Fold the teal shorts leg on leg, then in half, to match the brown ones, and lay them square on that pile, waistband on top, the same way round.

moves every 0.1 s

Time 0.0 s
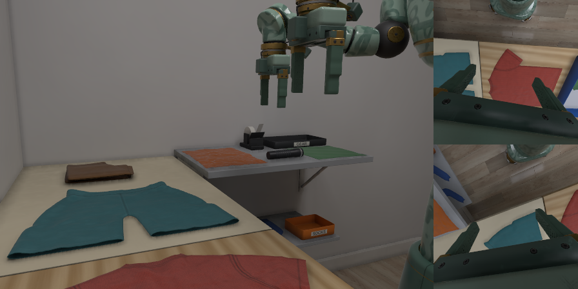C509 R538510483500600500524500403110e609467475 L544499402501600500523500403110e610456376

hold
Le498499495
Le495498488
Le494497484
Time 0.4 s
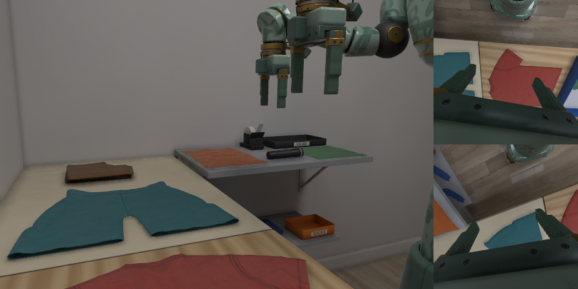C509 R538510483500600500524500403110e609466475 L544499402501600500523500403110e609455373

hold
R501499500
hold
hold
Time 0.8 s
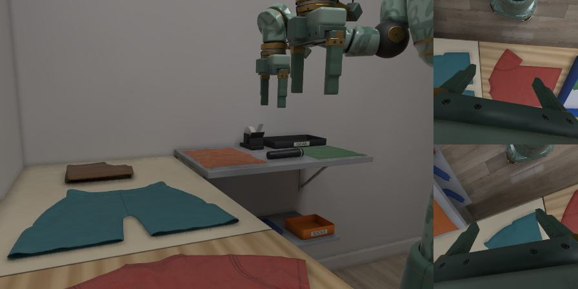C509 R538510483500600500524500403110e609466475 L544499402501600500523500403110e608455371

hold
hold
Re500501507
Re501502516
Re501502520
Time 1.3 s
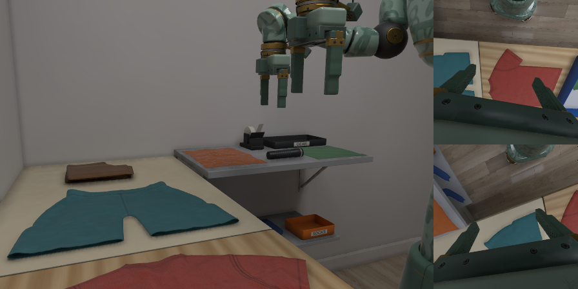C509 R538510483500600500524500403110e609467478 L544500401501600500523500403110e608455371

hold
hold
hold
hold
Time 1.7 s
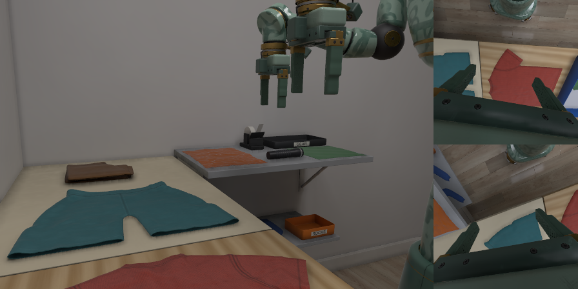C509 R538510483500600500524500403110e609467481 L544499402501600500523500403110e608455371

B501499500
B503495500
B506491500
B510487500
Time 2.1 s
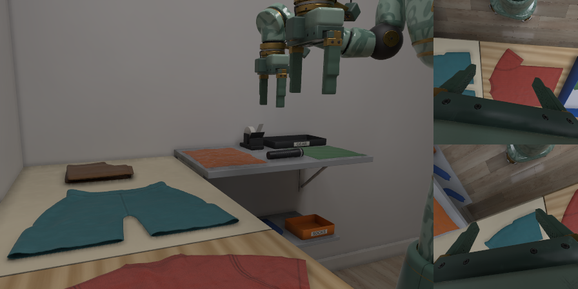C509 R537510485500600500524500403110e608467483 L543499403500600501523500403110e607455372

B513482501
B516478501
B518474501
B521471500
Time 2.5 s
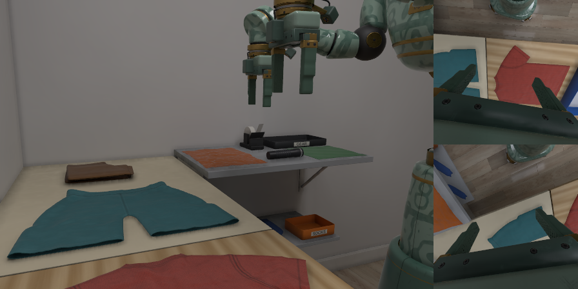C509 R529510491500600500524500403110e599467490 L534499410501600500524500403110e598455379

B524467501
B526465501
B527462501
B529460501
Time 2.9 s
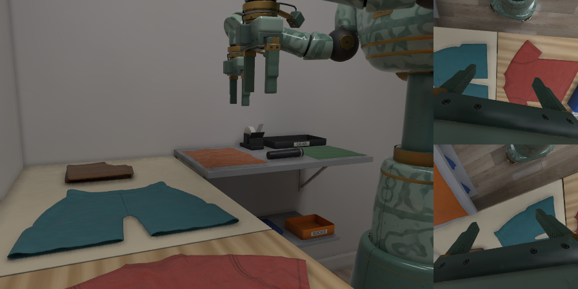C509 R515510503500600500524500403110e586467501 L521500421501600500524500403110e585455391

L501499500 B531457501
B532455501
B532454501
B533454502
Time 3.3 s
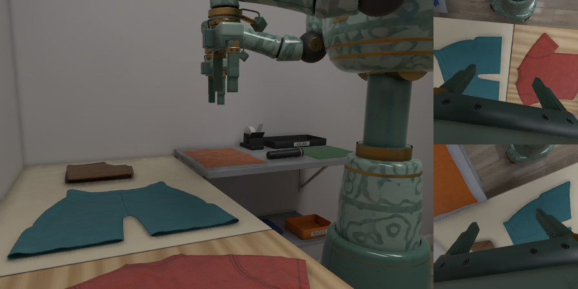C509 R497510517500600500525500403110e568467516 L504499435501600500524500403110e568455405

B534454502
B533454501
B533454501
B532455501
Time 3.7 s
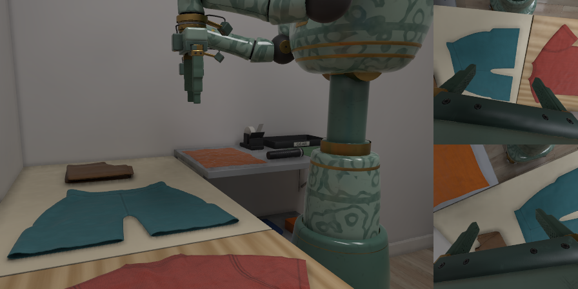C509 R479510532500600500525500403110e550467531 L485499450501600500525500403110e550455420

B531457501
B530459501
B529461501
B527463501
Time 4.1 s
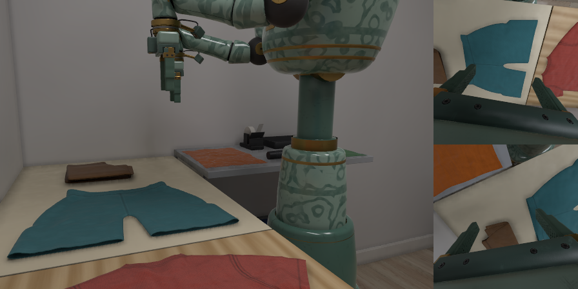C509 R462510545500600500525500403110e533467544 L469499464501600500525500403110e534455434

B524466501
B522469501
B519473501
B517477501
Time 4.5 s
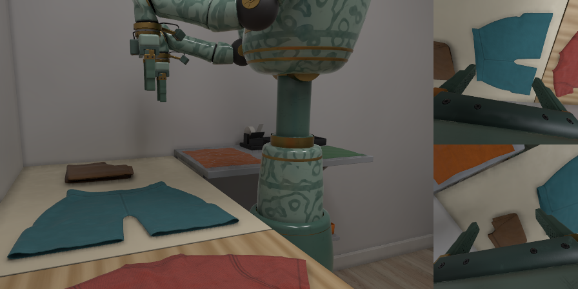C509 R449510556500600500526500403110e521467555 L456499474501600500525500403110e521455444

B514481500
B511485500
B508489500
B505493500
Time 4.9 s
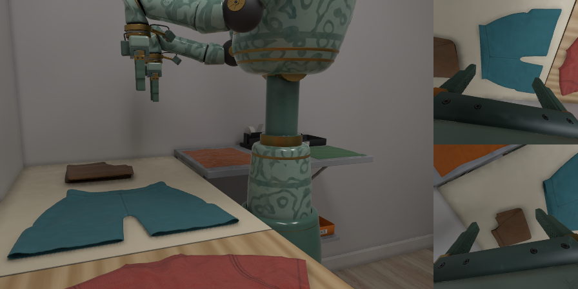C509 R443510561500600500526500403110e514467560 L450499479501600500525500403110e515455449

hold
hold
hold
hold
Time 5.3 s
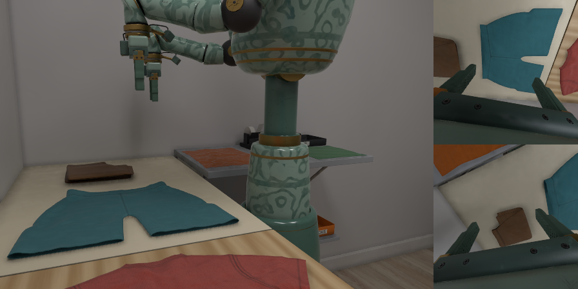C509 R443510561500600500526500403110e513467560 L450499479501600500525500403110e514455450

hold
hold
R500502500 L500502500
R501506500e500507500 L501506500e500507500
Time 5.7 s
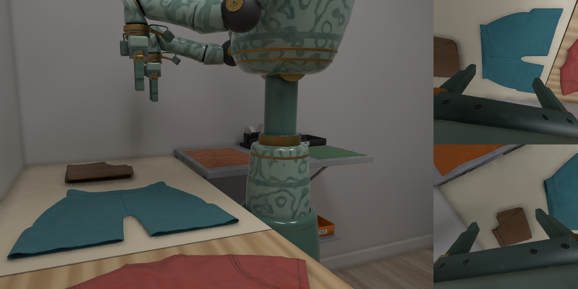C509 R442510561500600500526500403110e513467560 L450500479501600500525500403110e514455450

R501512500e500514501 L501512499e500514500
R500518500e500520501 L500519499e500520500
R500523500e500521499 L499523500e500521500
R500526500e501522497 L500526501e500522499
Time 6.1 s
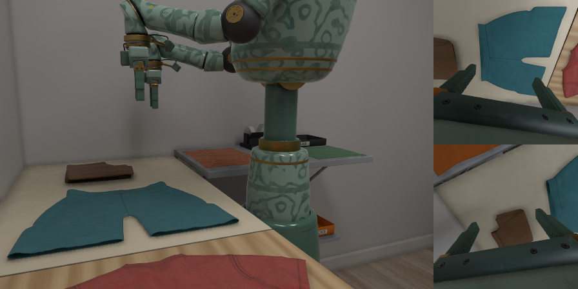C509 R442518561500600500526500403110e514474560 L449507479501600500525500403110e514462450

R501526500e501522497 L501525500e500522499
R500523499e500521499 L501523499e500522499
R500521500e500521500 L500521500e500522500
R500519500e500522501 L500520500e500522500
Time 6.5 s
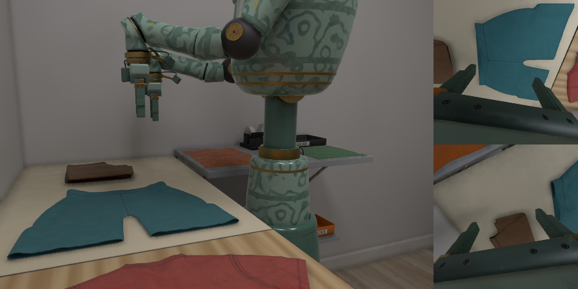C509 R443528561500600500526500403110e514483559 L450517479501600500525500403110e514471449

R500520500e500522500 L500520500e500522500
R501522500e500522500 L501521500e500522500
R501522500e500521499 L501522500e500522500
R501520500e500521500 L500520500e500522500
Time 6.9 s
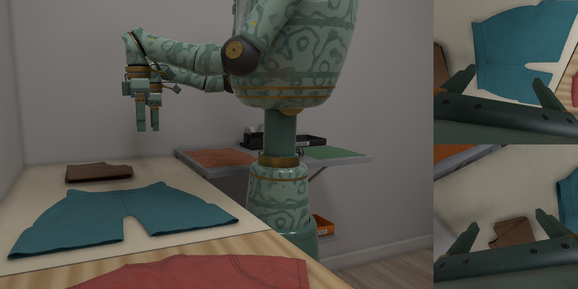C509 R443537561500600500526500403110e514492559 L450526479501600500525500403110e514480449

R500519500e499522501 L500520500e499522500
R500521500e499522501 L500521500e499523500
R500522500e499522500 L500522500e500523500
R500520500e500522500 L500520500e500523501
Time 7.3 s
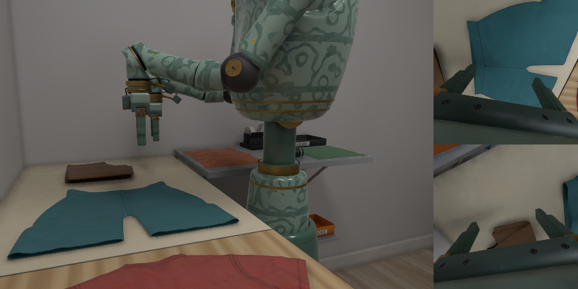C509 R443546561500600500526500403110e514501559 L450535479501600500525500403110e514490449

R500520500e500522501 L501520500e500523500
R500520500e499522501 L501520500e499523500
R501517500e499522503 L500517500e499523501
R500511500e499518504 L500510500e499518502
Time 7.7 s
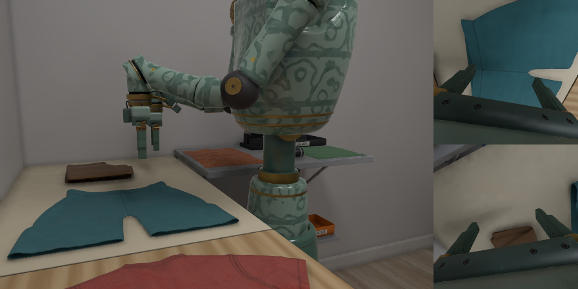C509 R443554561500600500526500403110e514511560 L450543479501600500525500403110e514499450

L500504500
hold
hold
hold
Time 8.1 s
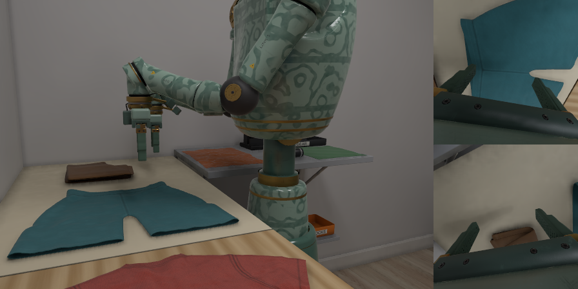C509 R442555561500600500526500403110e513513561 L450544479501600500525500403110e514501450

hold
R501499500
Re499505503 L501499500e500505502
Re498511507 Le500511505
Re496515511 Le499515507
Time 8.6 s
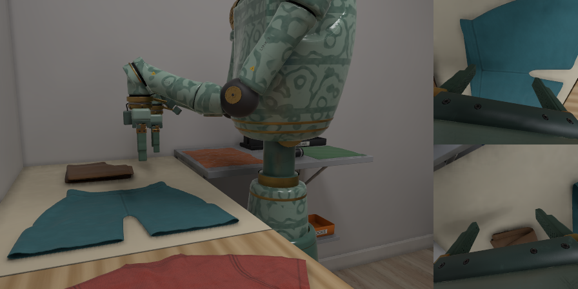C509 R443555561500600500526500403110e513515562 L450544479501600500525500403110e514504451

Re496515513 Le498515507
R500500500e496514512 L500500500e499514507
R500501500e497510509 L500501500e499510506
hold
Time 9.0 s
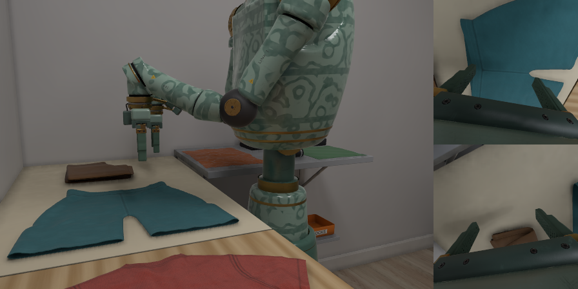C509 R443555561500600500526500403110e511520566 L450544479500600501525500403110e514509453

L501500500
hold
R501500499
hold
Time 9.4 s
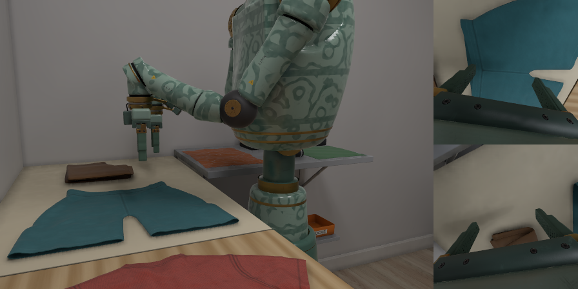C509 R443555561500600500526500403110e511520567 L450544479500600500525500403110e514509454

hold
R499499497500498500500 L499499497500502500500
R497498494500496500497 L497499493500504500497
R494496490500493500500 L495498489500506500500
